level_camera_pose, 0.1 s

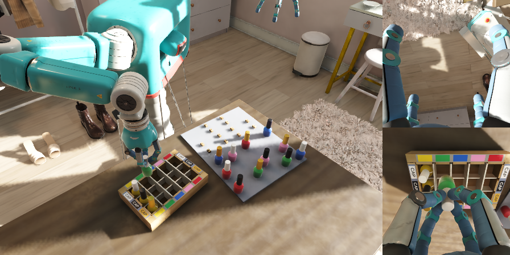R -132 550 467, 1 100 0, 100 -1 0, 10, tips 0 -9 123, 12 0 123, 0 14 123, -11 0 122. L 321 390 1054, 0 100 0, -33 0 -94, 126, tips 0 73 123, 73 0 123, 0 -73 123, -73 0 123. Base. Camera 692, -1 68 73, 100 1 0
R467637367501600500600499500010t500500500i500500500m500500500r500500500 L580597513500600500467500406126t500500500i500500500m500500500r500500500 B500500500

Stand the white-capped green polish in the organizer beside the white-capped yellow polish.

R465642366501600500600499500000t500515491i477501485m500477486r521500486
